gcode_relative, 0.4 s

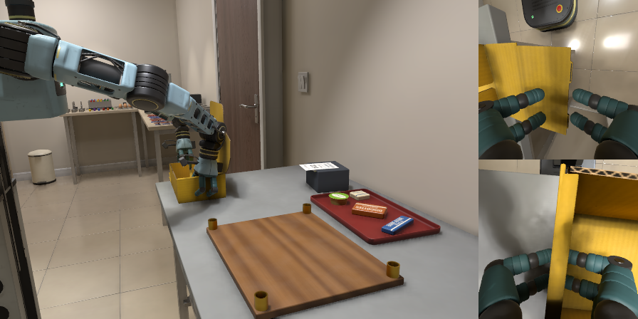R 483 -47 8, -24 -1 -97, -5 100 0, 4, tips 19 -10 108, 19 9 108, -19 5 108, -19 -16 106. L 515 331 3, -5 -39 -92, 6 92 -39, 33, tips 19 25 110, 19 -25 110, -19 -24 110, -19 24 110. Base. Camera 236 -1130 401, 32 92 -24, 94 -34 -4

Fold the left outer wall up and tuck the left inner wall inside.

T1 G91 G1 X0.0 Y0.0 Z0.0 A0.0 B0.0 C0.0 S0.0
T1 M100 (middle) 0.0 1.0 0.4
T2 G91 G1 X-1.7 Y-28.1 Z-3.8 A-2.0 B0.1 C-0.4 S34.9
T2 M100 (thumb) 0.0 -0.1 0.2
T2 M100 (index) 0.0 0.3 -0.1
T2 M100 (middle) 0.0 0.3 -0.1
T2 M100 (ring) 0.0 0.7 -0.2
